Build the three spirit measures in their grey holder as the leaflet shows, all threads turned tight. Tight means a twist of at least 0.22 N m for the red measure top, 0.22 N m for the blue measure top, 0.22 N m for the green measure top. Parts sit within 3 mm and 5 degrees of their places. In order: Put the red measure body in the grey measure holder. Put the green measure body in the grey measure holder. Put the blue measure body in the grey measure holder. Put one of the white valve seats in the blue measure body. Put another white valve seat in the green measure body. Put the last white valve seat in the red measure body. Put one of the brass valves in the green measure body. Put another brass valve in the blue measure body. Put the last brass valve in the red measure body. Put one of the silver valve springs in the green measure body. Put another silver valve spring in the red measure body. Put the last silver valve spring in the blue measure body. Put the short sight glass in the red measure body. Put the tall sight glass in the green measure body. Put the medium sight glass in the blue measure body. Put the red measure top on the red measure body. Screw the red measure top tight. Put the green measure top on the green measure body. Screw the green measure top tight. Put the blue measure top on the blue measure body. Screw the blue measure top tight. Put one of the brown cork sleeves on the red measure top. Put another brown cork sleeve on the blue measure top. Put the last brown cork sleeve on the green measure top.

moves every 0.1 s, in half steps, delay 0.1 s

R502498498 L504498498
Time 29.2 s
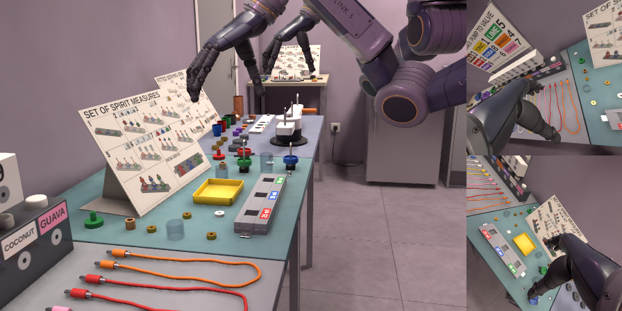C516 R537525541500600500401500489096t515488623i521606624m504606625r487607622l472604602e605537560 L497525443500600500599500512096t515512623i521394624m504394625r487393622l472396602e577529441

L502498496
L501496490500500502500
L499494478500498504500
R504498498 L496490466498498506500e487510483
L496486454496498508500e481512475
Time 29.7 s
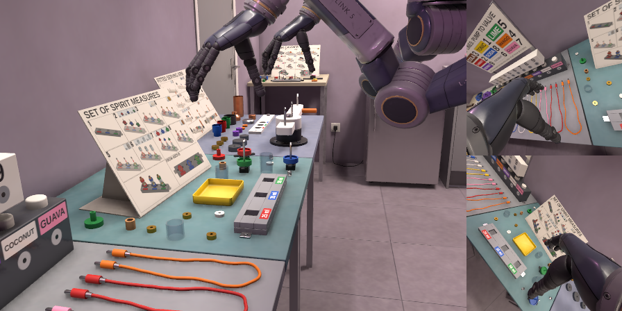C516 R537525541500600500401500489096t515488623i521606624m504606625r487607622l472604602e605537560 L497524440498600500599502512096t515512623i521394624m504394625r487393622l472396602e575530439

L497482442497496510500e478516469
L499478432497496512500e476518465
L500476424493496512500e476520459
L504474418491498514500e475522451
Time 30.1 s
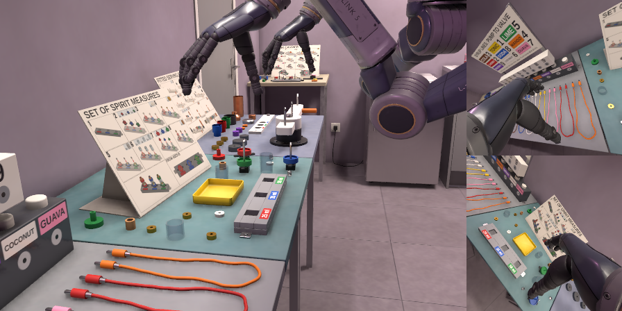C516 R537526541500600500401500489096t515488623i521606624m504606625r487607622l472604602e605537560 L495520426490599496598510515096t515512623i521394624m504394625r487393622l472396602e570534432

L509472411489498517500e475526443
L517472409487500519500e477530435
L525472411483502519500e480532431
L532474414479504517500e484532425
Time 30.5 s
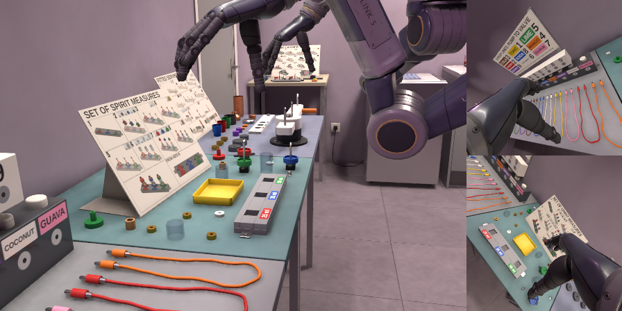C516 R537525541500600500401500489096t515488623i521606624m504606625r487607622l472604602e605537560 L496515409479597488596523514096t515512623i521394624m504394625r487393622l472396602e566539422

L534476420477506517500e488530421
L536478428475506517500e494532416
L535482438475508513500e496526414
L529486446475512511500e502520412
